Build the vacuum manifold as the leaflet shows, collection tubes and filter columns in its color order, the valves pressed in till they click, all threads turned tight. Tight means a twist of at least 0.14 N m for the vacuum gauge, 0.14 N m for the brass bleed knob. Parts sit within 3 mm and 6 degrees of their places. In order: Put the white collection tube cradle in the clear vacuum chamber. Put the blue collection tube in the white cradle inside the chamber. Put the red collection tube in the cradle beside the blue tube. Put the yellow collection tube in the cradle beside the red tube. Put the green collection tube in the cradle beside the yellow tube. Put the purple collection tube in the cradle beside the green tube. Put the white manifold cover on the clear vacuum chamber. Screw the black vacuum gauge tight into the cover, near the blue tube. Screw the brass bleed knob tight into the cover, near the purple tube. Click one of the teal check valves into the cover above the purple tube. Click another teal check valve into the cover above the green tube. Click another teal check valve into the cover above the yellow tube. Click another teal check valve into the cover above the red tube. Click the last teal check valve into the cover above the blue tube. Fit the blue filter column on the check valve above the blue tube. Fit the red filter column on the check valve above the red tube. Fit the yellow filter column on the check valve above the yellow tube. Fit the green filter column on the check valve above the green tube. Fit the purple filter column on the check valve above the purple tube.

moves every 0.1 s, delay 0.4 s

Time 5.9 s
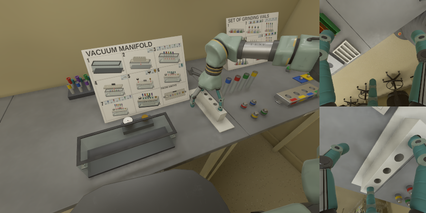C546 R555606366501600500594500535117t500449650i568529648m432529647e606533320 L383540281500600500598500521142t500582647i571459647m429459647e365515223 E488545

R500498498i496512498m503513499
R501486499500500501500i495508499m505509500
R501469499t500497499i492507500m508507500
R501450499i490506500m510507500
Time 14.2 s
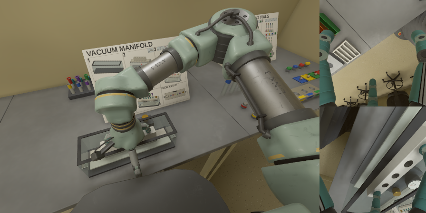C546 R483604305500600502465499594142t500399634i569553641m431554641e544525332 L383540282500600500598500521142t500582647i571459647m429459647e366515223 E488545

Rt500504504i500494503m508486507
R500498501t500512509i513496497m486495497
R500497500t500513509i513497496m486496496
R500494500i509501497m488500496
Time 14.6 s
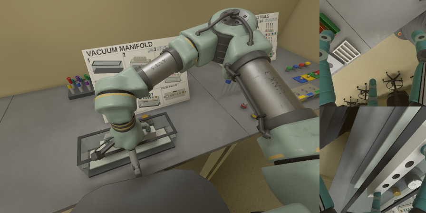C546 R483604305500600502465499594142t500400634i571553640m430554640e544525332 L383540282500600500598500521142t500582647i571459647m429459647e366515223 E488545

R501491500t500507504i500496503m499496503
R501488499i500495504m499496504
R501487499i501496503m499495503 L502498498
R501488499m500497502
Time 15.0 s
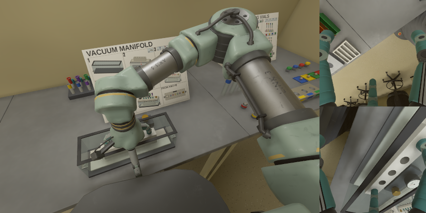C546 R482603305500600502465498594142t500409641i572546642m429546643e544525332 L383540282500600500598500521142t500582647i571459647m429459647e366515223 E488545

R501489499i499500500m501499500
R502493499
Ri500501499
hold
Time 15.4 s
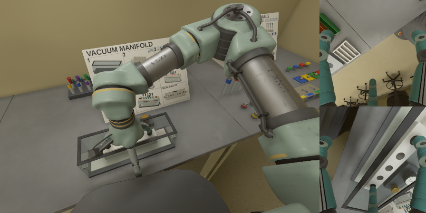C546 R482600305500600502465498594142t500416645i573542646m427542646e544523332 L383540281500600500598500521142t500582647i571459647m429459647e366515223 E488545

R501498499
hold
hold
Rm500501500
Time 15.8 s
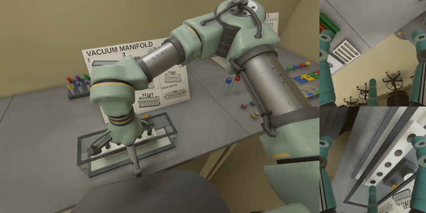C546 R482598305500600502465498594142t500416645i573542646m428541646e545521331 L383540281500600500598500521142t500582647i571459647m429459647e366515223 E488545

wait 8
R512493502500504500500 Lt500492500i493504500m507504500
R525486504500509500500 L501497499t500488500i489506500m511506500
R540477507500516501500 L502498499t500489500i490506500m510506500
R550473509500520501500 Lt500491500i491505500m509505500
R556471510500522500500 Lt500494500i490506500m510506500
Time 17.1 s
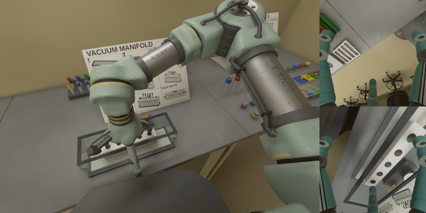C546 R482597305500600502465498594142t500416645i573542646m427542646e545521331 L383540281500600500598500521142t500582647i571459647m429459647e366515223 E488545

R558470511500523499500 Lt500495500i490506500m510506500
R557470510500523499500 Lt500495500i491505500m509505500
R557470511500523500500 Lt500493500i490506500m510506500
R557471510500523500500 Lt500492500i490506500m510506500
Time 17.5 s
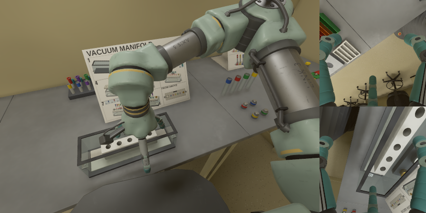C546 R494591307500600502481498598142t500416645i573542646m428542646e558517331 L384539281500600500598500521122t500569647i560466647m440466647e366515223 E488545

R557471510500523499500 Lt500492500i490506500m510506500
R557471510500523499500 Lt500492500i490506500m510506500
R557470511500523499500 Lt500492500i490506500m510506500
R557470511499523500500e554498461 Lt500492500i489506500m511506500
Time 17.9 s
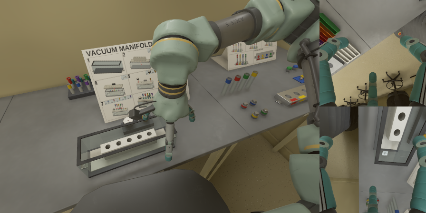C546 R514581311500600502509498600142t500416645i573542646m428542646e581513325 L383540281500600500598500521100t500562647i548472647m452472647e366515223 E488545

R557470511498523501500 Lt500491500i489506500m511506500
R557471511499523501500 Lt500488500i489506500m511506500
R557471511499522500500 Lt500488500i489506500m511507500
R557470511500522499500 Lt500487500i493504500m507504500
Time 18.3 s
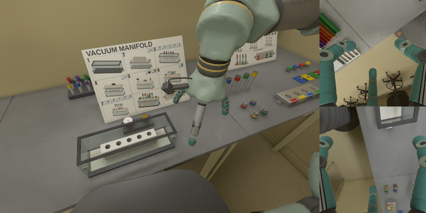C546 R534571315501600502537498593142t500416645i573542646m428542646e603511313 L383540281500600500598500521075t500552647i536479647m464479647e365515223 E488545

R557470511500523499500 Lt500487499i495503499m505503499
R557470511501523499500 Lt500487499i496502499m504502499
R557470511500523499500 Lt500496499i495503498m505503498
R556470511500523499500 Lt500489495i482511491m518510491
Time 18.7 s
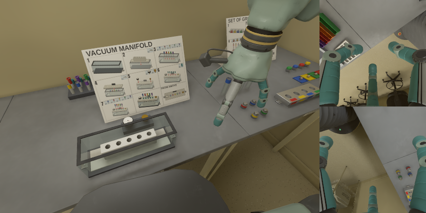C546 R554561319499600500561500579142t500416645i573542646m428542646e620512299 L383540281500600500598500521047t500539647i524486647m476486647e365515223 E488545

R554471511500522499500 Lt500496500i499501500m501500500
R546475509501519499500 Lt500498501i503498502m497498502
R536480507501515498500 Lt500501503
R522488504500509498500 Lt500497499i496502498m504503498
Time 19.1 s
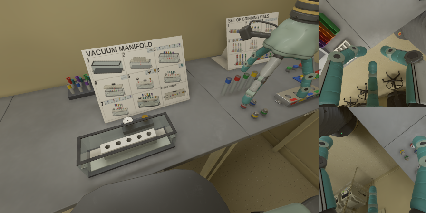C546 R574550323499600500581501559142t500416645i573542646m428542646e630515287 L383539281500600500598500521029t500525646i518489646m482490646e365515223 E488545

Lt500486493i481511489m519511489
Lt500499501i502499501m498499501
R500498499 Lt500503502
hold
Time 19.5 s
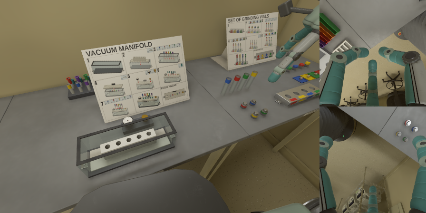C546 R590542327499600500592501538142t500416645i573542646m428542646e633514280 L383539282500600500598500521023t500522646i516491646m484491646e365515223 E488545

R500497499
R500491499501500500500
R500485499
R500486499
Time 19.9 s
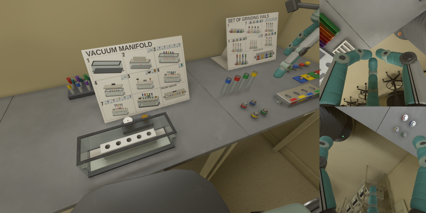C546 R593541327500600500594500535142t500416645i573542646m428542646e633513279 L383540282500600500598500521014t500517645i512493645m488493645e365515223 E488545

hold
hold
hold
hold
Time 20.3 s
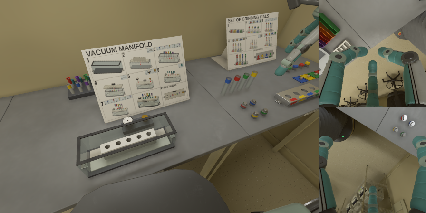C546 R593538327500600500594500535142t500416645i573542646m428542646e632511278 L383539282500600500598500521024t500520646i518490647m482490647e365515223 E488545

B499502495
B497505487
B495509477
B492512468
R499498497 B490516459
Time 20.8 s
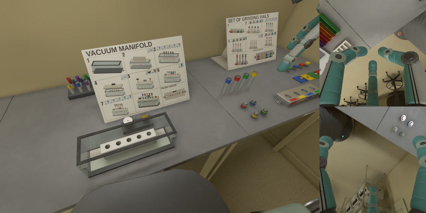C546 R593537327500600500594500535142t500416645i573542646m428542646e632510278 L383539282500600500598500521025t500520646i518490647m482490647e365515223 E488545

B489520451
B488523443
B486525436
B484527430
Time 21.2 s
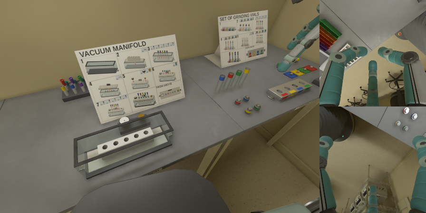C546 R593537327500600500594500535142t500416645i573542646m428542646e632510278 L383539281500600500598500521025t500520646i518490647m482490647e365515222 E488545

B484530424
B483532420
B482533417
B482533416
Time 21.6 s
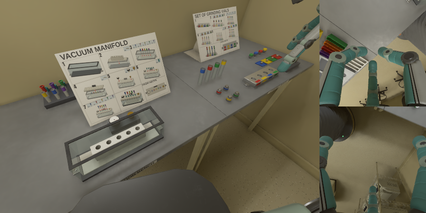C546 R593537327500600500594500535142t500416645i573542646m428542646e632510278 L383539281500600500598500521025t500520646i518490647m482490647e365515223 E488545

B482534415
B482534415
B482534416
B483532419
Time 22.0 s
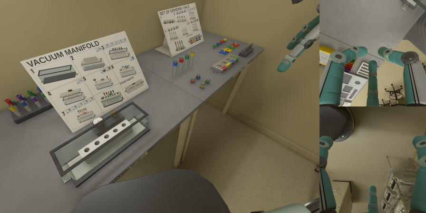C546 R593537327500600500594500535142t500416645i573542645m428542646e632510278 L383539282500600500598500521025t500520646i518490647m482490647e365515223 E488545

B483531423
B484529427
B485526433
L500499499 B487523439
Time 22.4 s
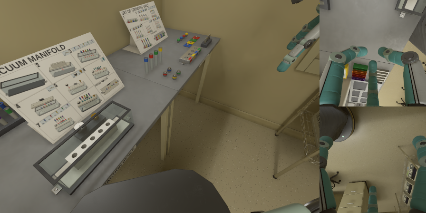C546 R593537328500600501594500535142t500416645i573542646m428542646e632510278 L383539282500600500598500521025t500520646i518490647m482490647e365515223 E488545

B489521447
B490518455
B492514464
B494510473
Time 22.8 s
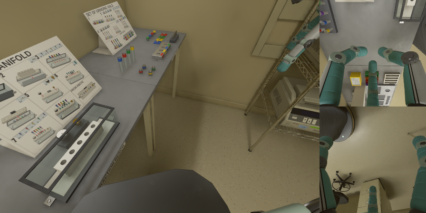C546 R593536328500600501594500535142t500416645i573542646m428542646e632510279 L383540282500600500598500521025t500520646i518490647m482490647e365515224 E488545

B496507483
B498503492
hold
hold
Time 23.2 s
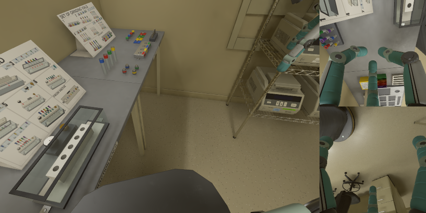C546 R593537328500600501594500535142t500416645i573542646m428542646e632510279 L383540282500600500598500521025t500520646i518490647m482490647e365515224 E488545

hold
hold
hold
hold
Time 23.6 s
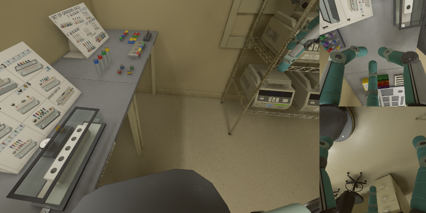C546 R593537328500600501594500535142t500416645i573542646m428542646e632510279 L383540282500600500598500521025t500520646i518490647m482490647e365515224 E488545

hold
hold
E506499
E526496
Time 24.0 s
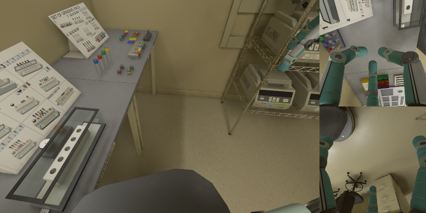C546 R593537327500600501594500535142t500416645i573542646m428542646e632510278 L383539281500600500598500521025t500520646i518490647m482490647e365515223 E488545

E556492
E591487
E621483
E641480
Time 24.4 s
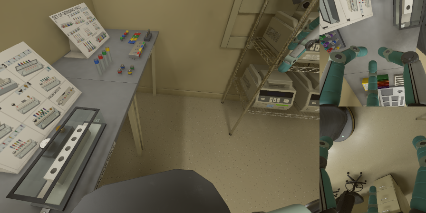C546 R594537326500600500594500534142t500416645i573542646m428542646e632510277 L384540283500600500598500520025t500520646i518490647m482490647e365515225 E488545

E649479
E643479
E624482
E594486
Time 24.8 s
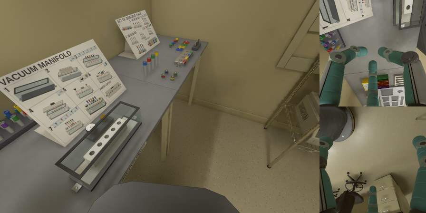C543 R623538286500600500600500497142t500416645i573542646m428542646e641511226 L411541322500600500598500483025t500520646i518490647m482490647e373516275 E510542

E558492
hold
hold
hold
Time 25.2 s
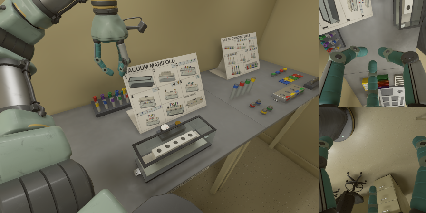C538 R635540210501600500582500442142t500416645i573542646m428542646e617513150 L478543357500600500573500431025t500520646i518490647m482490647e420518338 E543537

hold
hold
hold
L493505510500489500500
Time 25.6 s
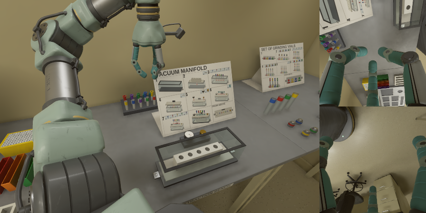C537 R631540191501600500573500431142t500416645i573542646m428542646e604513134 L497543359500600500562500422025t500520646i518490647m482490647e437519349 E551536

L486512523500478500500
L477521538500464500500
L472525547500456500500
L469528552500451500500
L469529554501450500500
L469529553501450500500
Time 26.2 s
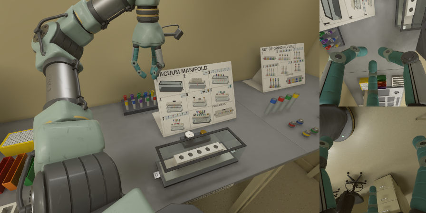C537 R631540190500600500572500431142t500416645i573542646m428542646e604513134 L496545362500600500570500429025t500520646i518490647m482490647e436521350 E551536

L470529553501450501500
L470531551501451500500
L471535549501453500500
L474543544501458500500
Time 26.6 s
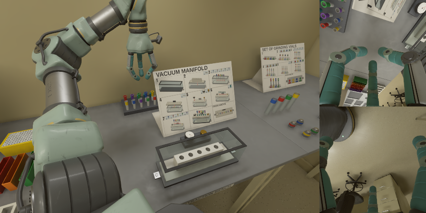C537 R631540190501600500572500431142t500416645i573542646m428542646e604513134 L486555380500600499597500477025t500520646i518490647m482490647e432529350 E551536

L478549538501464500500
L484556528501472500500
L489559519501480500500
L494553510501489500500
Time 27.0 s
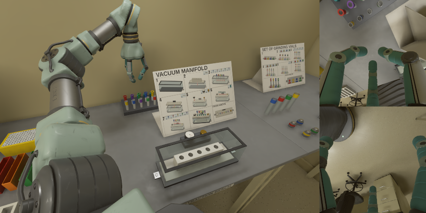C537 R631540190501600500572500431142t500416645i573542646m428542646e604513134 L476566398500600499593500537025t500520646i518490647m482490647e432536352 E551536

L497542504
L500524500
L500510499
hold
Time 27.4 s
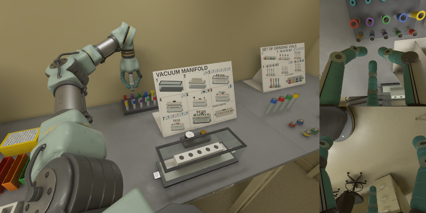C537 R631540190501600500572500431142t500416645i573542646m428542646e604513133 L469588410500600499571501570025t500520646i518490647m482490647e432545353 E551536

hold
hold
L500498499
hold
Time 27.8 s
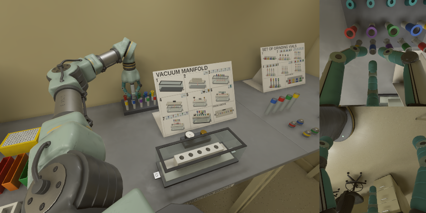C537 R631540190501600500572500431142t500416645i573542645m428542646e604513133 L469597411500600500570501571025t500520646i518490647m482490647e431547353 E551536

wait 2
L500504497
L500510495
L500516495
L500516497
L500510498
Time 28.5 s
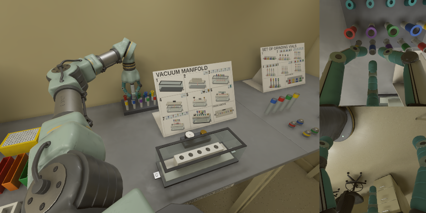C537 R631540190501600500572500431142t500416645i573542646m428542646e604513134 L469597411500600500570500571025t500520646i518490647m482490647e431547353 E551536

L500504499
hold
Lt500497500i496502500m504502500
Lt500496500i495503500m505503500
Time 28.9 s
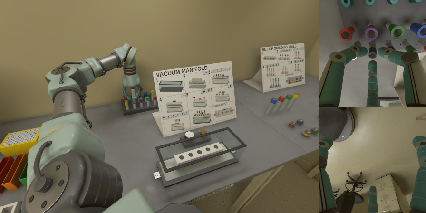C537 R631540190501600500572500431142t500416645i573542645m428542646e604513134 L469603410500600500570500571025t500520646i518490647m482490647e430549352 E551536

hold
Lt500496501i495503500m505503500
Lt500496501i495503500m505503500
Lt500495500i495503500m505503500
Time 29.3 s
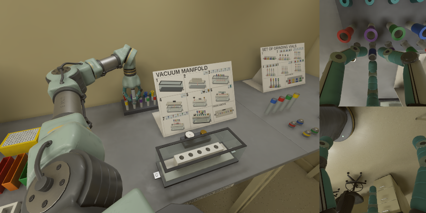C537 R631540190501600500572500431142t500416645i573542646m428542646e604513134 L469604410500600500570500571022t500519646i517490647m484491647e430549352 E551536

Lt500497498i495503497m505503497
Lt500492495i488507492m512507492
Lt500487492i482510487m518510487
Lt500486492
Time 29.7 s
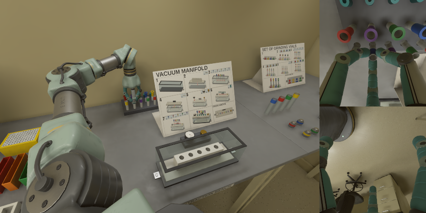C537 R631540190501600500572500431142t500416645i573542646m428542646e604513134 L469604410500600500570500571013t500515648i512493648m488493648e430549352 E551536

hold
Lt500487493
hold
Li484510490
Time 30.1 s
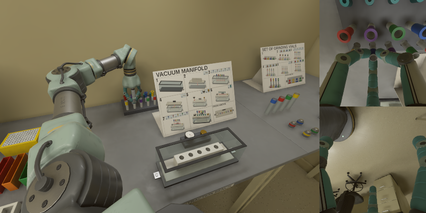C537 R631540190501600500572500431142t500416645i573542646m428542646e604513134 L469604410500600500570500571010t500514646i511494646m489494646e430549352 E551536

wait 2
L499486498
L500472497
L502456491501499500500
L506450481501497500500
L511456465500495500500
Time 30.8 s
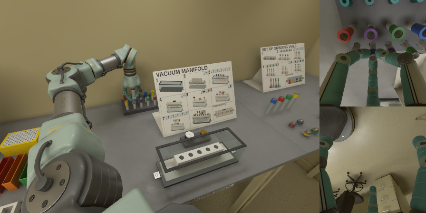C537 R631540190501600500572500431142t500416645i573542646m428542646e604513134 L469604410500600500570500571010t500514646i511494646m489494646e430549352 E551536

L515469452500493500500
L518482443500492500500
L519490440499492500500
L520493439499492500500
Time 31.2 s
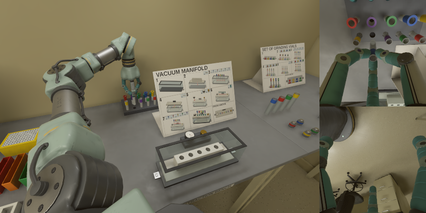C537 R631540190501600500572500431142t500416645i573542646m428542646e604513133 L470589407500600501569499573010t500514646i511494646m489494646e429547352 E551536

L522494439499492500500
L525494440499491500500
L527493441499491500500i485511489m518508489
L530493443498491500500
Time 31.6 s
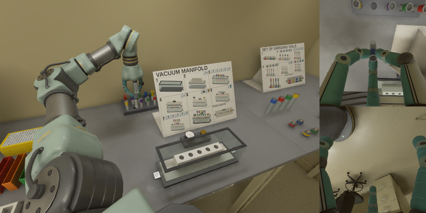C537 R631540190501600500572500431142t500416645i573542646m428542646e604513134 L477583388500600501562499579010t500514646i511494646m489494646e424549349 E551536

L533493444499492500500
L536494446499491500500e524477512
L538494448499491500500e531474515
L540493450499491499500
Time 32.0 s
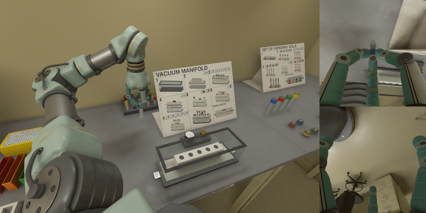C537 R631540190501600500572500431142t500416645i573542646m428542646e604513134 L486581367500600502553499585010t500514646i511494646m489494646e423549348 E551536

L543493451498492499500
L545494453498492499500
L545495454498492500500
L544502455499491500500e563480513
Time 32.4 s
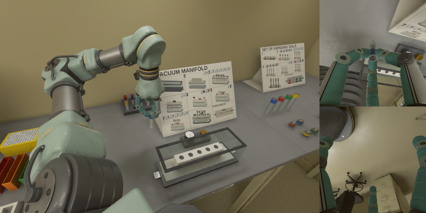C537 R631540190501600500572500431142t500416645i573542646m428542646e604513134 L498579349499600502543499590010t500514646i511494646m489494646e430543352 E551536

L541510458499492499500
L529520469499494499500
L516524481i483510490m517509490
L506519492
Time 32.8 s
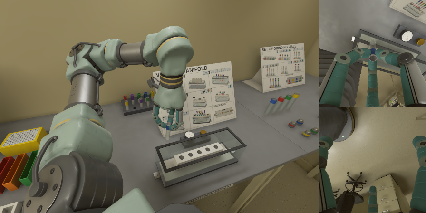C537 R631540190501600500572500431142t500416645i573542646m428542646e604514134 L514577332499600501534499594010t500514646i511494646m489494646e448534358 E551536

hold
hold
hold
hold
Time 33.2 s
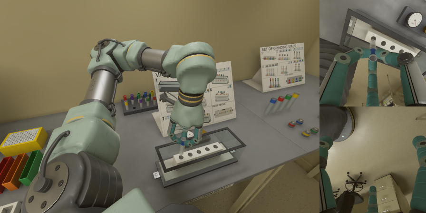C537 R631540190500600500572500431142t500416645i573542646m428542646e604513134 L523584323499600501528499596010t500514646i511494646m489494646e465531361 E551536

hold
hold
hold
hold
L498499500
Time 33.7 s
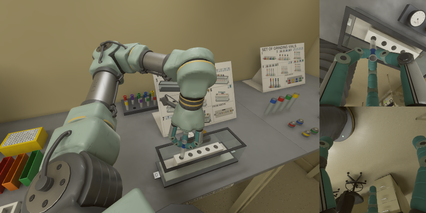C537 R631540190500600500572500431142t500416645i573542646m428542646e604513134 L524585322500600501528499596010t500514646i511494646m489494646e466533361 E551536

L498500501i483510489m516510489
hold
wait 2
L499502501
L499506502
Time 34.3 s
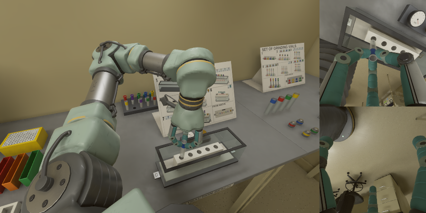C537 R631540190500600500572500431142t500416645i573542646m428542646e604513134 L523585322500600501528500596010t500514646i511494646m489494646e466533361 E551536

L499508502
L499508501
L499509500
L499511499
L499515499
